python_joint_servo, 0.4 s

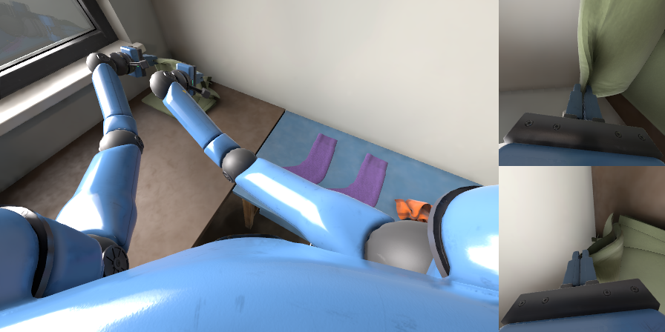R joints -43 60 53 -53 -75 -29, 741 171 161, 87 -23 -43, -38 23 -90, 5. L joints 22 62 47 50 -60 35, 872 382 161, 86 -37 -36, -31 20 -93, 7. Torso joints 448. Base. Camera 97 -2 557, 50 -2 -87, -4 -100 0
right.servo_j([-0.755, 1.051, 0.931, -0.918, -1.300, -0.503])
right.gripper.move(0.005)
left.servo_j([0.391, 1.083, 0.819, 0.875, -1.048, 0.615])
left.gripper.move(0.007)
torso.move(0.448)
base.move(0.000, 0.000, 0.000)

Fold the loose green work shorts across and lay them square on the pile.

right.servo_j([-0.783, 1.023, 0.953, -0.925, -1.328, -0.471])
right.gripper.move(0.000)
left.servo_j([0.419, 1.048, 0.868, 0.871, -1.117, 0.611])
left.gripper.move(0.006)
